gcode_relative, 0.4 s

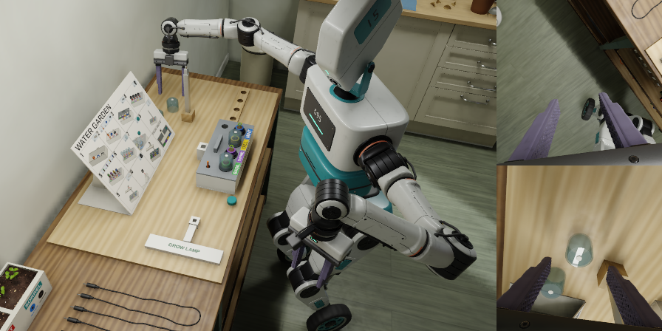R 499 -571 102, 9 26 -96, -94 35 1, 84. L 350 441 291, 0 0 -100, 51 -86 0, 60. Base. Camera 684 875 1148, -25 -66 -71, -95 29 6

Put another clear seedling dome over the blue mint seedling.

T1 G91 G1 X0.3 Y0.0 Z-2.6
